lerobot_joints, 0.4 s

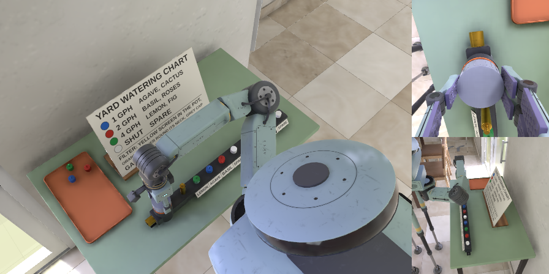R joints 51 110 -62 136 -57 93 8, 483 122 110, 0 0 -100, 99 -12 0, 55. Torso joints 608. Base. Camera 71 308 1160, 40 -35 -85, -66 -75 0
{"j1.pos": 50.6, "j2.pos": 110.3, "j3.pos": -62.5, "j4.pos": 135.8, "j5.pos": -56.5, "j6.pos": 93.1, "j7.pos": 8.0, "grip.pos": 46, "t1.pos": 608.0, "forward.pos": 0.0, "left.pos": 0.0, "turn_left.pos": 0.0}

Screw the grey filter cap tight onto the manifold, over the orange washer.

{"j1.pos": 50.8, "j2.pos": 110.4, "j3.pos": -63.0, "j4.pos": 135.5, "j5.pos": -56.4, "j6.pos": 92.7, "j7.pos": 56.8, "grip.pos": 38, "t1.pos": 608.0, "forward.pos": 0.0, "left.pos": 0.0, "turn_left.pos": 0.0}
